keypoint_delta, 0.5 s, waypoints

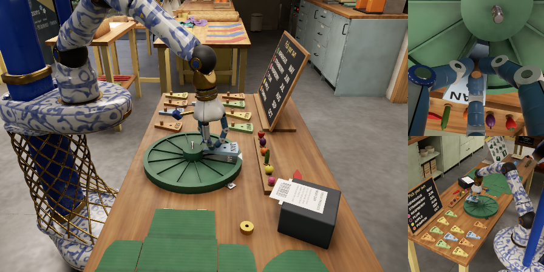R 24 460 753, 12 99 -1, 31 -2 95, 7, tips 0 -11 146, 10 6 146, -10 6 146. Base. Camera 527, 0 50 87, 100 0 0

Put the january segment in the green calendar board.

R500519500501500509498500495t500510495i487493492m514492492 B500500500
